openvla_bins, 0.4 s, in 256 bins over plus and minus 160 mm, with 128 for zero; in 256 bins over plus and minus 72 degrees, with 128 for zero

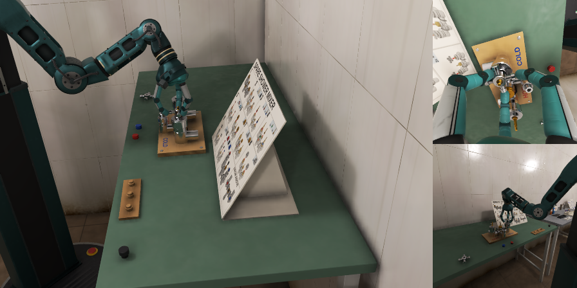R -126 -109 1332, 5 87 50, -77 -28 58, 45, tips 0 -32 153, 27 15 153, -26 15 152. Base. Camera 1544, -5 -86 -50

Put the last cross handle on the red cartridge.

128 128 128 128 128 128 94 128 125 128 131 130 128 125 130 128 128 128 128
